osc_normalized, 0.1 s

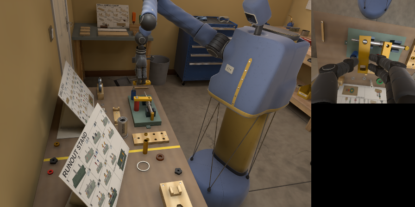R 615 -353 190, 1 1 -100, 31 95 1, 25, tips 0 -23 176, 15 24 177, -15 24 177. Base. Camera 1328 717 845, -53 -66 -53, -81 58 8

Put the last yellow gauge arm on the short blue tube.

[-0.008, -0.055, -0.059, 0.001, 0.000, -0.035, 0.87, 0.000, 0.000, 0.000, 0.000, 0.000, 0.000, 0.000, 0.000, 0.000, 0.000, 0.000, 0.000]
